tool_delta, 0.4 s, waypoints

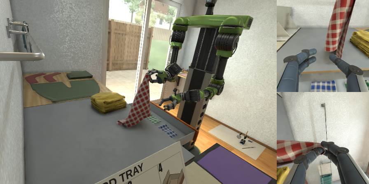R 94 217 869, -80 -18 -58, 14 -98 10, 0, tips 0 -4 146, 12 3 148, -12 2 147. L 218 415 868, -79 34 -50, -51 7 86, 32, tips 0 25 145, 12 -24 147, -12 -25 146. Base. Camera 1382, 4 36 93, 99 -12 0

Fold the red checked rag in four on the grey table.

R506496492505498500500t500532477i500472483m500475485 L487496496501502499499t500500500i500500500m500500500
